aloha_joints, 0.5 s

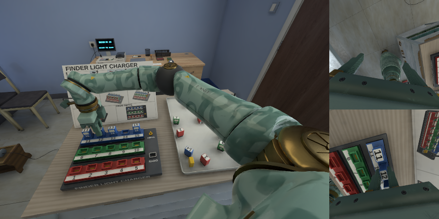R joints 101 18 -97 68 -117 101 -37, 595 -109 72, 0 1 -100, 82 -57 0, 19. L joints -10 108 37 119 153 -118 99, 380 377 231, 0 0 -100, 34 -94 0, 110. Torso joints 283. Base. Head -44 39. Camera 151 -59 470, 56 -54 -62, -69 -72 0
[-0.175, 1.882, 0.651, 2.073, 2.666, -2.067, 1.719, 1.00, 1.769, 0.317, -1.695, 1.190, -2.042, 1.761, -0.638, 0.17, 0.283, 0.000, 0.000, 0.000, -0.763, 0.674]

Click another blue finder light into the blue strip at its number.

[-0.177, 1.883, 0.651, 2.072, 2.665, -2.065, 1.719, 1.00, 1.764, 0.317, -1.696, 1.188, -2.042, 1.757, -0.638, 0.34, 0.283, 0.000, 0.000, 0.000, -0.763, 0.674]
